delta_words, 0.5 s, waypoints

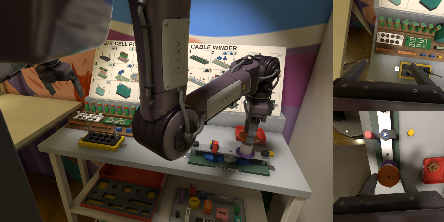R 262 339 545, 0 100 0, 24 0 97, 57. L -380 273 730, 7 94 34, 98 0 -19, 110. Base. Camera 457, 0 43 90, 100 -1 0

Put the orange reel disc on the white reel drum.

R right 1 down 17 close 9 L right 0
